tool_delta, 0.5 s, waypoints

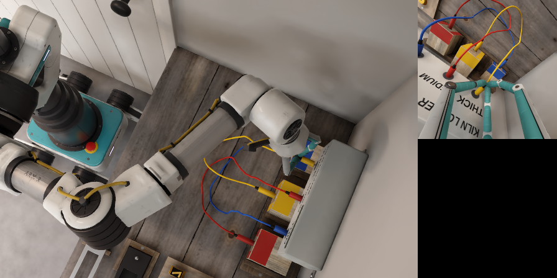R 202 1269 218, 26 96 -7, 27 0 96, 0, tips 0 -10 198, 2 2 199, -6 4 197. Base. Camera 1508, 0 98 20, 100 0 0

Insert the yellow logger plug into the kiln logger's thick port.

R484497504501496500518t500518493i478486488m519489491 B500500500
